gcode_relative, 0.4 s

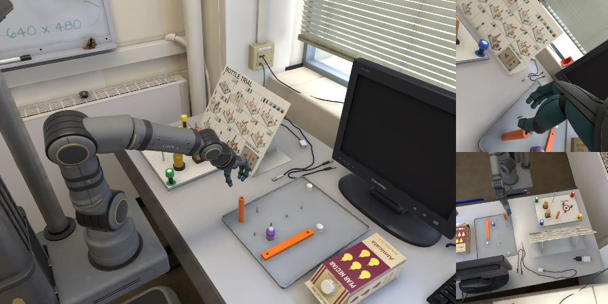R 434 -47 880, 0 0 -100, 99 15 0, 30, tips 12 18 105, 20 61 105, 5 60 105. Base. Camera 18 -670 1541, 43 68 -60, 84 -54 -1

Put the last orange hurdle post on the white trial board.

G91 G1 X-4.3 Y-26.4 Z-16.8 A-0.2 B0.0 C-1.7 S30.0
